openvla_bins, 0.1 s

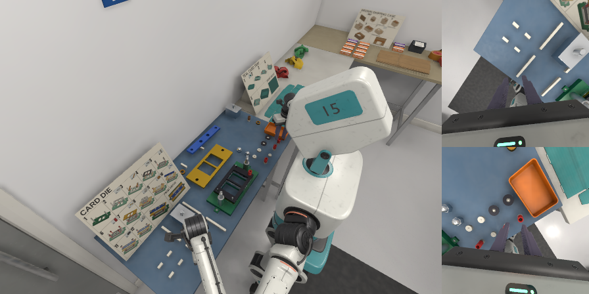R 344 -58 1309, -2 67 74, 97 -17 18, 34. L -78 400 838, -2 66 75, -24 -73 64, 38. Base. Camera 1896, 2 -66 -75

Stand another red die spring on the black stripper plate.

130 127 131 128 128 128 67 128 128 128 128 128 128 75 128 128 128
